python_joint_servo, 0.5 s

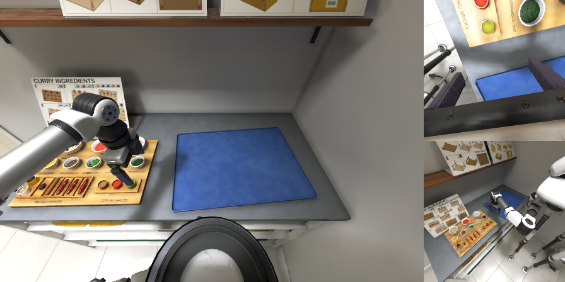R joints -107 104 79 125 73 90 69, 525 252 165, 0 0 -100, 100 2 0, 110. Torso joints 661. Base. Head 0 48. Camera 249 0 591, 67 0 -74, 0 -100 0
arm.servo_j([-1.859, 1.813, 1.383, 2.185, 1.269, 1.578, 1.200])
arm.gripper.move(0.110)
torso.move(0.661)
base.move(0.000, 0.000, 0.000)
head.move(0.000, 0.837)

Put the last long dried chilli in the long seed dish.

arm.servo_j([-1.857, 1.811, 1.383, 2.192, 1.266, 1.575, 1.192])
head.move(-0.002, 0.837)
